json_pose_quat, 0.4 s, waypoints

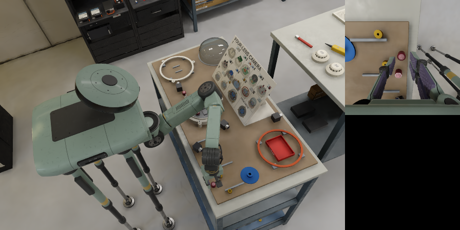R 420 -328 67, 0 0 -100, -100 0 0, 36. Base. Camera 236 -816 1312, 9 60 -80, 93 -33 -14
{"arm": {"position": [0.420, -0.328, 0.067], "rotation": [0.001, 0.708, -0.707, -0.001], "gripper": 0.036}, "base": [0.000, 0.000, 0.000]}

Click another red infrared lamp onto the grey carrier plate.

{"arm": {"position": [0.421, -0.328, 0.040]}}
